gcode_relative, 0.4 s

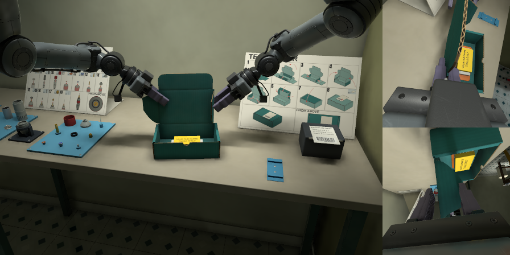R 299 -220 147, 4 76 -65, -100 6 0, 50. L 328 -39 157, -4 -77 -64, -100 4 1, 7. Base. Camera -628 -66 543, 89 -6 -46, -8 -100 -2

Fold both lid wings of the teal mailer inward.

T1 G91 G1 X8.6 Y25.4 Z-0.4 A-0.1 B0.0 C1.7 S49.9
T2 G91 G1 X-0.8 Y0.0 Z0.0 A0.1 B-0.3 C-1.7 S0.0
